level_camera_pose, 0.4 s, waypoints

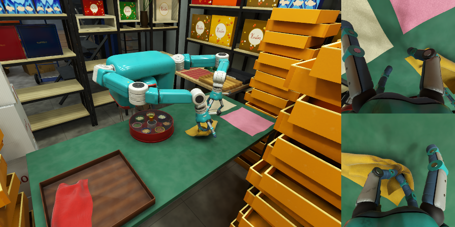R 219 595 811, 34 94 -2, -85 29 -44, 0, tips 0 -11 120, 76 0 122, 0 2 119, -75 0 122. L 308 588 1049, 0 100 1, 76 1 -65, 49, tips 0 34 123, 96 0 109, 0 -28 122, -96 0 109. Base. Camera 648, 2 52 85, 100 -4 0
R555649453534594498415529456000t500500500i500500500m500500500r500500500 L577647512500600501576501435049t500500500i500500500m500500500r500500500 B500500500

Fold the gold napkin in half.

R559649449540591494415535461000t500519486m500473474r499500500 L573649502500600501566501425051t500498500m500497501
